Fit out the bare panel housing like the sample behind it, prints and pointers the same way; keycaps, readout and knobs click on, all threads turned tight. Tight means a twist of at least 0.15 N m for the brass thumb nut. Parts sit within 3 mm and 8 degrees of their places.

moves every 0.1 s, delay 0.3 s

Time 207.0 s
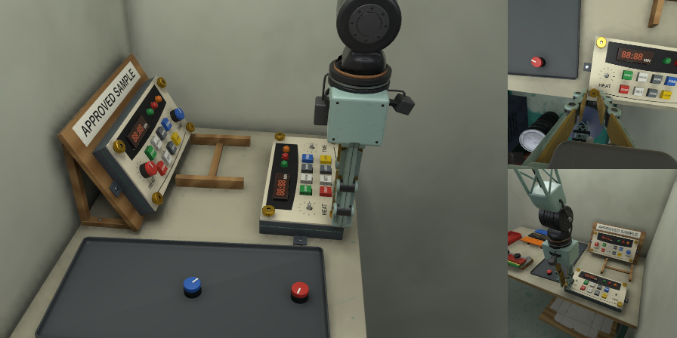C534 R543635417500600501513499599027e591445408

R470501500
R490500493
R517500490
R534500494
R530500500
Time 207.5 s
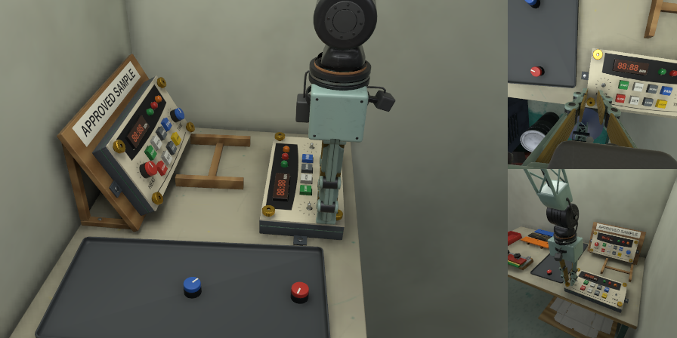C534 R534635418501600500513500599026e589447409

R510499507
R483499509
R466500506
R470501500
R490500493
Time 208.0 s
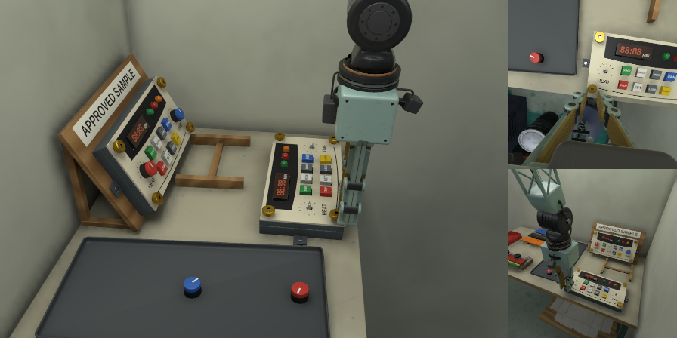C534 R544635418499600500513500599027e593443408

R518500491
R534500494
R530500500
R510500507
R483500510
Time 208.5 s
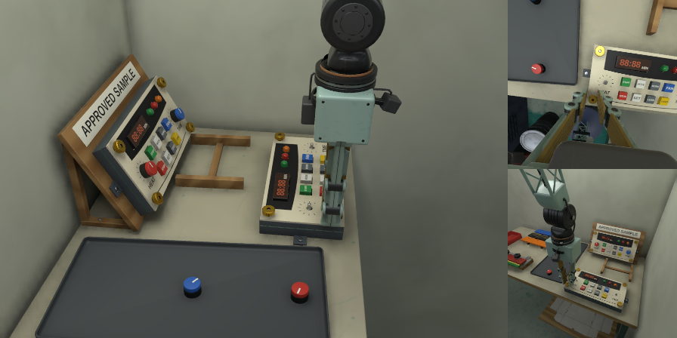C534 R539635417501600501513499599026e590446408

R466500506
R470501500
R490500493
R517500491
R533500494
